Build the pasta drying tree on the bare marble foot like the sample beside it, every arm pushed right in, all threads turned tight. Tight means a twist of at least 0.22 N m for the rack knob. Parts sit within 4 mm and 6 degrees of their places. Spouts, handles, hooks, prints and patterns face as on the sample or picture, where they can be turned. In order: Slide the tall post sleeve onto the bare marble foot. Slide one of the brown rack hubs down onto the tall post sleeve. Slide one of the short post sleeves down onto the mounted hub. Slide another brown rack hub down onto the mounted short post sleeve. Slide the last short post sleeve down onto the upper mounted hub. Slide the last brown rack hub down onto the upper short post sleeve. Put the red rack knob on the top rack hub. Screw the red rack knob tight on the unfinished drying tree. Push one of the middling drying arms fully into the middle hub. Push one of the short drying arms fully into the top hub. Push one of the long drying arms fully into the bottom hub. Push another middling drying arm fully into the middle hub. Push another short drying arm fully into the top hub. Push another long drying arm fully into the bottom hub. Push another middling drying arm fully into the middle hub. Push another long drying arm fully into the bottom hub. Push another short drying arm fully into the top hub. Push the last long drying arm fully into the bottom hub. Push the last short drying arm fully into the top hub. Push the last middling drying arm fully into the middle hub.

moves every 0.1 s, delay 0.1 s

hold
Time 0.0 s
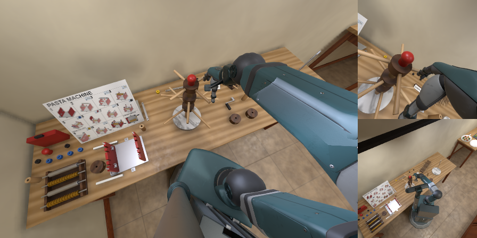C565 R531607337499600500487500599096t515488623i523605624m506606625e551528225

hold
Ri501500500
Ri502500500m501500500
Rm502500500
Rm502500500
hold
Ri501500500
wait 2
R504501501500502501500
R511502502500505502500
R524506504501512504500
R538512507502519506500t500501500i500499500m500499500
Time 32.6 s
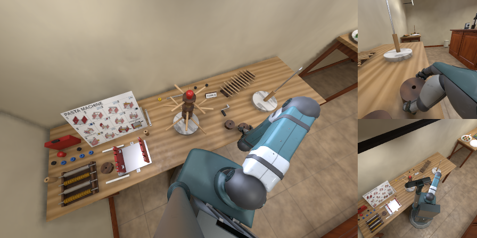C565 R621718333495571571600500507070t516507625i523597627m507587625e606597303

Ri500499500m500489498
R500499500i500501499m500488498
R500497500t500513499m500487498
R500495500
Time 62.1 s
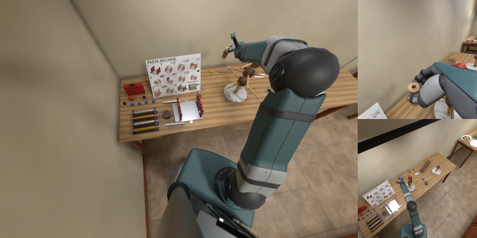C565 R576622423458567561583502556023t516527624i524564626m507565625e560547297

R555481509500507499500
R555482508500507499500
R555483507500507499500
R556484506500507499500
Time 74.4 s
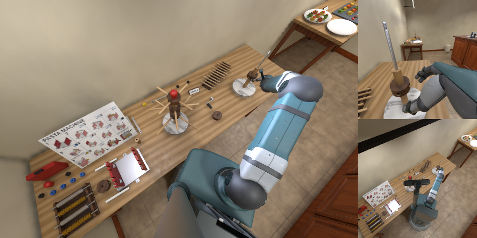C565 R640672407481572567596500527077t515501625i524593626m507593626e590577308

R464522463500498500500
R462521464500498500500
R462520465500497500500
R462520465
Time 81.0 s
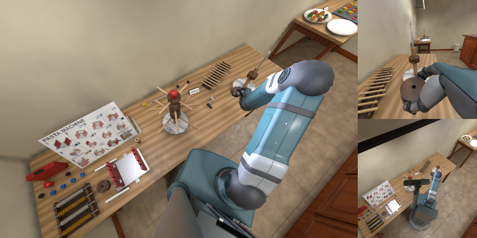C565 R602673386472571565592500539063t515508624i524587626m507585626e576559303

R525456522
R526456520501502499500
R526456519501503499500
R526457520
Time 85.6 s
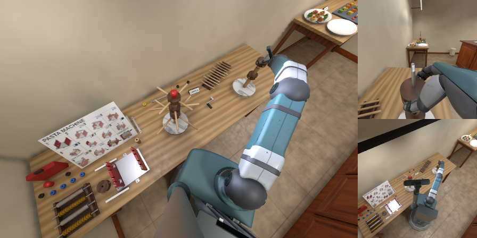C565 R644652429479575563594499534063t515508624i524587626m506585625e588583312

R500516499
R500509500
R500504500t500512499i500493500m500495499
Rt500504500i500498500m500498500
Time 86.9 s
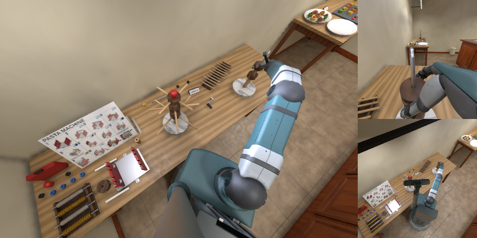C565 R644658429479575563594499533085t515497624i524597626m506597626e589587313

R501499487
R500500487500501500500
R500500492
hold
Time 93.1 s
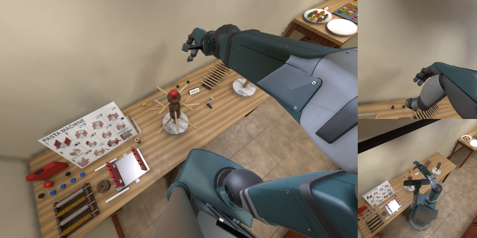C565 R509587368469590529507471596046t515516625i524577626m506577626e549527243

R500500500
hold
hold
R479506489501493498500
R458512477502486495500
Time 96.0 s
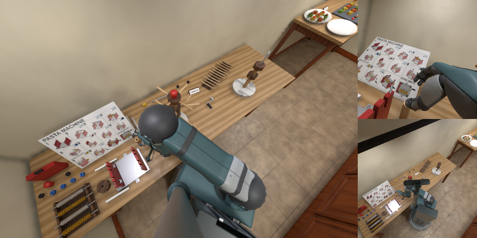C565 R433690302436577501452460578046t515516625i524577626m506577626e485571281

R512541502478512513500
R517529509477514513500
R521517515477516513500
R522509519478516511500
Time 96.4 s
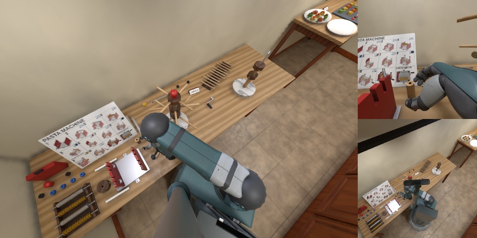C565 R438706303421560492476482595046t515516625i524577626m506577626e479593286

R517504516484512508500
R511502510491507504500
R506501506496503502500
hold
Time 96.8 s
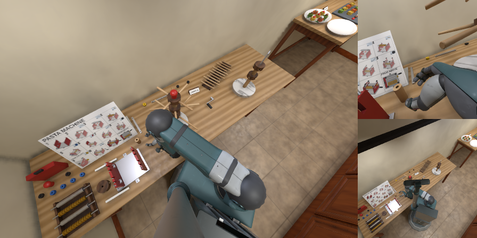C565 R444707309414550493493501600046t515516625i524577626m506577626e481597292

R500500501500500500500
R500499500
R499499500
R493500501501499500500
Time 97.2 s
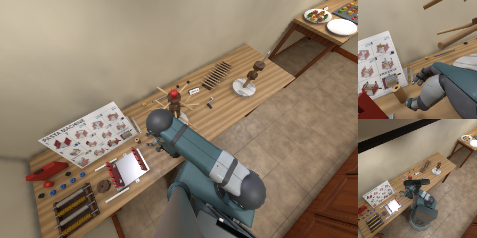C565 R444707309413549494493501600046t515516625i524577626m506577626e482597292

R485500502501498500500
R477501502500497500500
R473503502500497499500
R472507501500497499500
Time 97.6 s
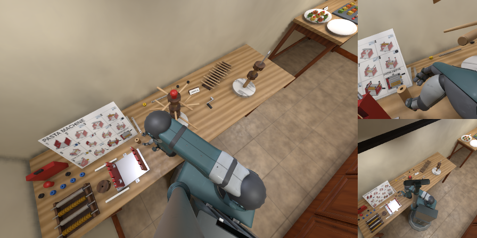C565 R436708310414550491490500600046t515516625i524577626m506577626e481596290

R473509500500497500500
R480507499500497500500
R489505499
R496502500
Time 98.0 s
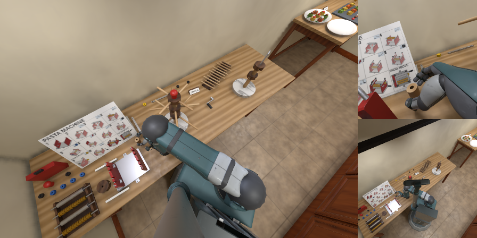C565 R426711310414550487486500599046t515516625i524577626m506577626e478599288

R499500500
R500500500
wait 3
R501500500
R502500500
hold
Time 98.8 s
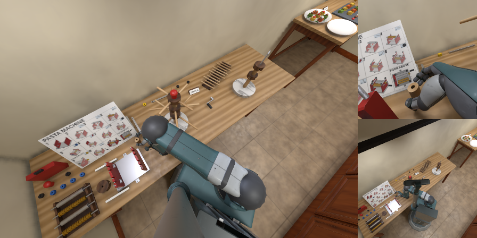C565 R425712310414550487486500599046t515516625i524577626m506577626e478600287

hold
hold
R500499499t500505500i500494500m500495500
hold
R501500499t500505500i500494500m500494500
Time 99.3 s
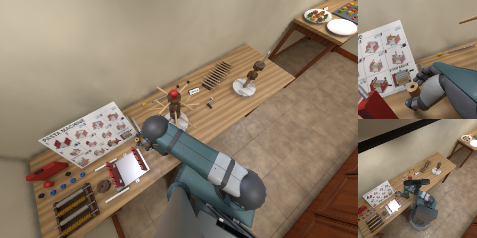C565 R426712310414550487486501599040t515519625i524573626m506574626e478600287

Rt500505500i500493500m500494500
Rt500505500i500493500m500494500
Rt500505500i500493500m500494500
Rt500505500i500493500m500494500
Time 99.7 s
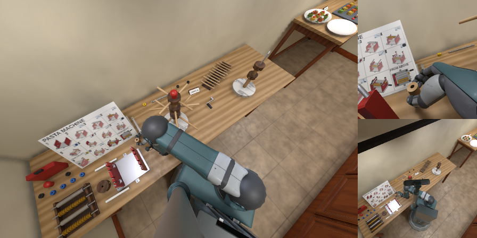C565 R426712310414550487486501599029t515524625i524566626m506568626e478600287

R500499500501500500500t500501500m500494500
Rt500504499i499497499m500499499
R500500500t501509498i499497498m500498498
Rt501514497i499496498m500497498
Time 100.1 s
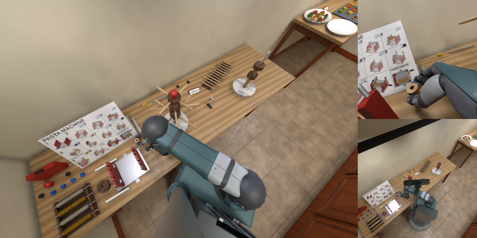C565 R426712310414550487485500599026t515523625i524563626m506565626e478600287

Ri499495498m500496498
R500499499i499494498m500495498
R501494496500500500500m500494498
R502487492500499500500
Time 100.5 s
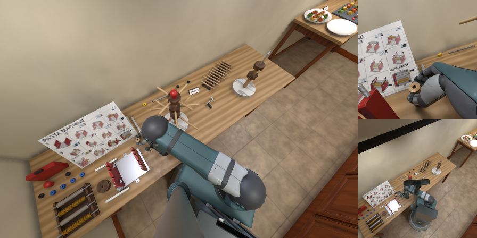C565 R426711309414550487485500599022t515527624i524562625m506565625e478600287

R507476483501497498500i500495499
R512465477502496496500
R515454483503496494500
R515446492504497492500
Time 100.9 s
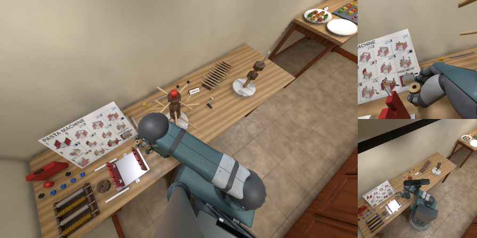C565 R430699302417554484481499598022t515527624i524561625m506565625e479588284

R515443502504498491500
R514444508504499491500
R514444513504500491500
R514445517504500491500
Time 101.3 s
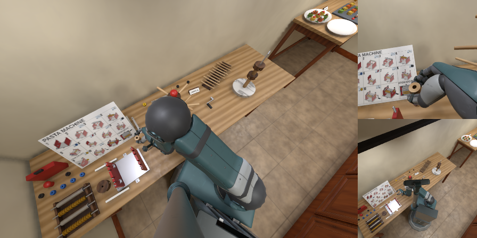C565 R437675304426565486478495597022t515527624i524561625m506565625e492560278

R515447521504501492500
R515448523503502493500
R515449524502502493500
R516449526502503493500
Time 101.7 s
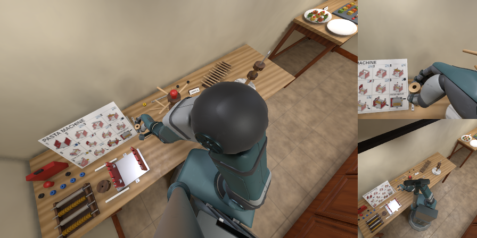C565 R444652313434574491479493598022t515527624i524561625m506565625e514539269

R517451528502503493500
R518452530502504493500
R520454531501505494500
R521456532501505495500
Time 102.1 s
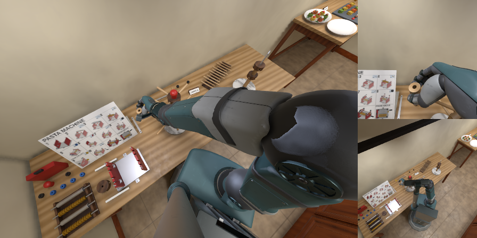C565 R451631326441581496484493598022t515527624i524561625m506565625e532530258

R523457534501506495500
R525459535500507496500
R527461536500508497500
R530464537500509498500
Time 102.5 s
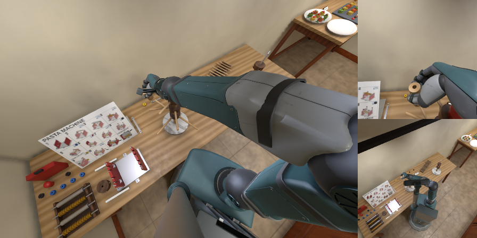C565 R462612340446584501493494600022t515527624i524561625m506565625e541527251

R533468537500510499500
R535472537499511500500
R539476538499512501500
R542481538500513502500
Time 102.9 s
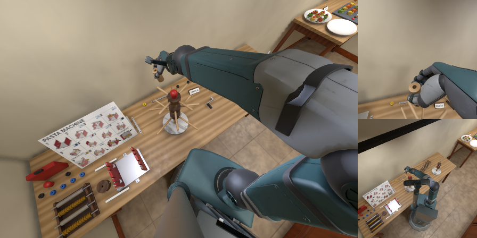C565 R476598356448585508508495600022t515527624i524561625m506565625e544527250

R545488537500514503500
R548493535501516505500
R551499533501517506500
R553505531501517507500
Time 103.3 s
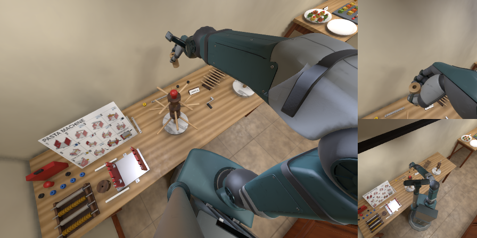C565 R495593372446582520530496595022t515527624i524561625m506565625e545527252

R553510528502517507500
R554514525503517508500
R555517523504517508500
R555519522504516508500
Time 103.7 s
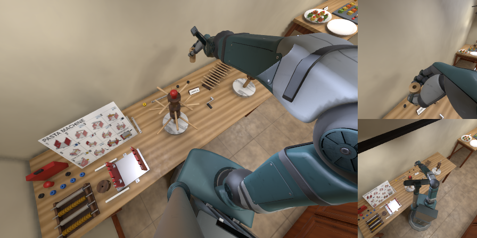C565 R517597384444574537554499584022t515527624i524561625m506565625e546528257

R555521520504516508500
R555522518504516508500
R555523516505515508500
R555523515505515508500
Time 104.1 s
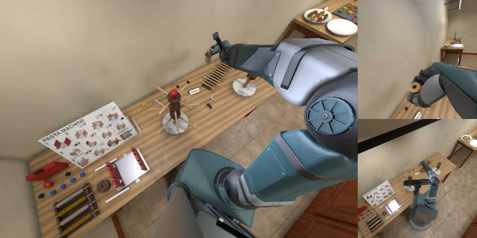C565 R540605393446565554572502569022t515527624i524561625m506565625e549530265

R555523515505514507500
R555522514505514506500
R556521514505513506500
R556520514506513505500
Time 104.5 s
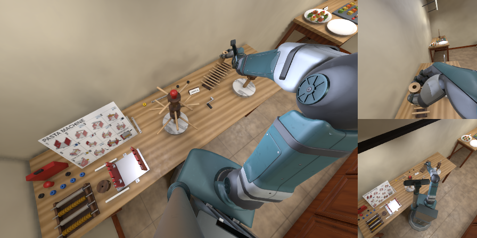C565 R564614400453555569584506553022t515527624i524561625m506565625e553533275

R556518514505512504500
R556516514505511504500
R556514515504511503500
R557511516504510502500
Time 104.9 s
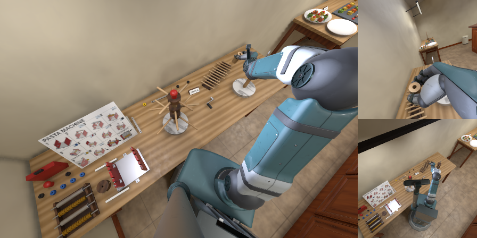C565 R588621407463547580592508539022t515527624i524561625m506565625e561540286

R557507516503509501500
R557503517502508500500
R556499518502507499500
R555495520501506498500
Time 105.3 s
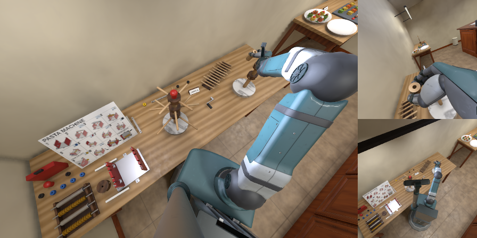C565 R612622415472544586596508527022t515527624i524561625m506565625e570548294

R554490521499505497500
R552487522498504496500
R545485520498502495500
R536485517498501496500
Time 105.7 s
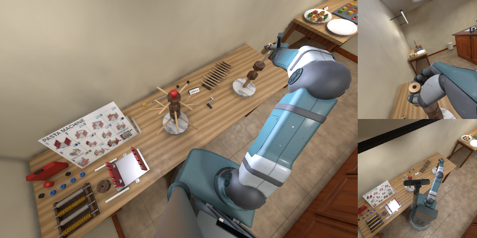C565 R635618424480547586598504521022t515527624i524561625m506565625e579557300

R525489512498501497500
R514495507498500498500
R506498503t501511497i499496499
hold
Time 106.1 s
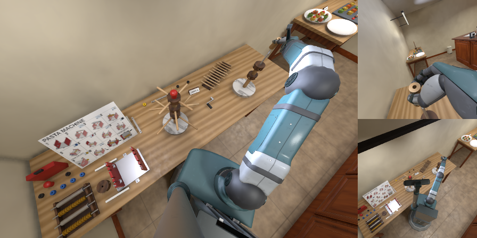C565 R644614429482550585598500520022t515527624i524561625m506565625e583564303

hold
hold
R501500501497499499500
R501500503493497497500
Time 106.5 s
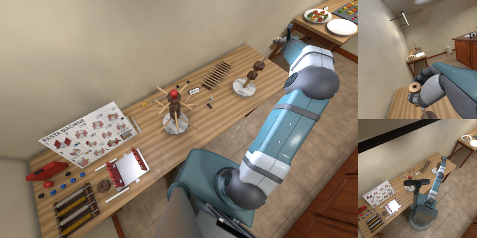C565 R644614429483551584598500520022t515527624i524562625m506565625e584564304

R500502505490496496500
R500505505488495497500
R500506503492497498500
R500505501497499499500
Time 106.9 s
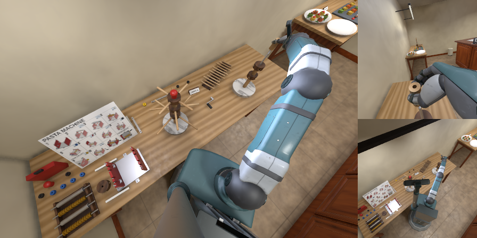C565 R645616430480564575597499526022t515527624i524562625m506565625e585568306

hold
hold
R500500500500500500500
hold
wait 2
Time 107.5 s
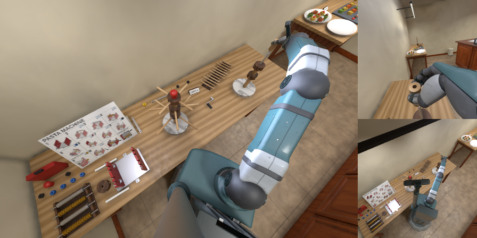C565 R645617431480565574596499527022t515527624i524562625m506565625e585569306

R500500500499499499500
R500501500
R500502500
R500503500
R500504500
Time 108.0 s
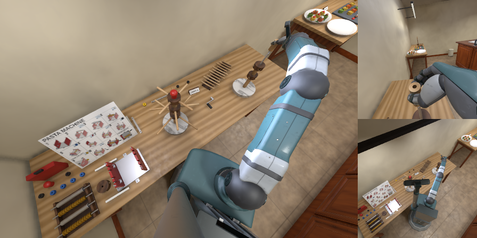C565 R645618431480566573596499527022t515527624i524562625m506565625e585570307

R500504500
R500504500
R500505499
R500505499
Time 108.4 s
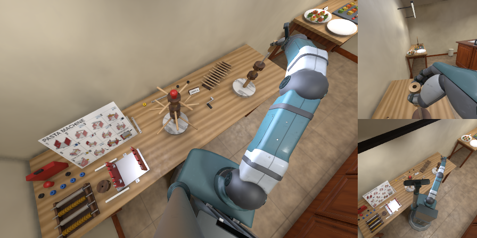C565 R644619431480566573596499527022t515527624i524562625m506565625e585570307

R500503500
hold
hold
hold
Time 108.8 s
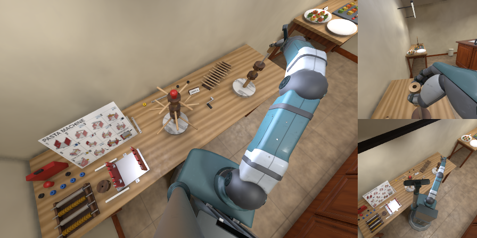C565 R644621431480566573596499527022t515527624i524562625m506565625e585571307

R500502500
R500505500
R500508500
R500512500
R500522500
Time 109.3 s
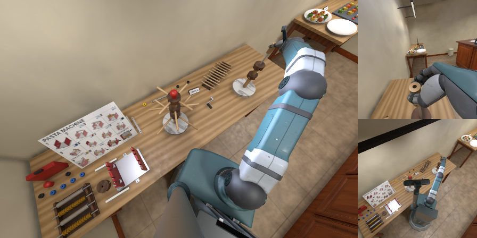C565 R644623431480566573596499527022t515527624i524562625m506565625e586571307

R500531500
R500536500
R500534500
R500527500
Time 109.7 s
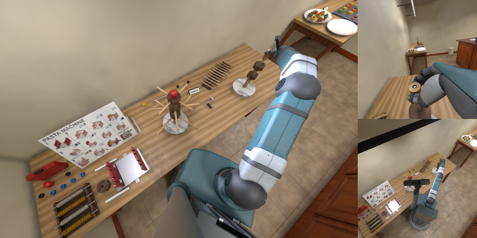C565 R644635431480566573596499528022t515527624i524562625m506565625e587576309

R500519500
R500511499
R500506500t500508498i499497499m500496499
Rt500503500i500499500m500499500
